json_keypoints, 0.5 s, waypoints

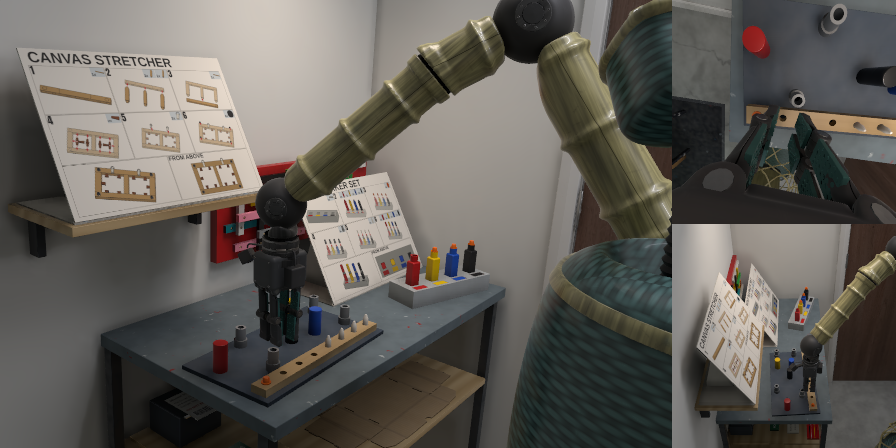R 642 96 904, -1 -1 -100, 5 -100 1, 24. Base. Camera -167 715 1368, 71 -65 -25, -66 -75 5
{"arm": {"points": [642.7, 97.9, 1024.4, 640.8, 118.2, 904.1, 643.2, 74.2, 904.7]}, "base": [0.0, 0.0, 0.000]}

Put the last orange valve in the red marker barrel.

{"arm": {"points": [634.3, 141.1, 989.3, 631.8, 162.3, 869.1, 634.5, 118.3, 869.4]}, "base": [0.1, 0.0, 0.000]}
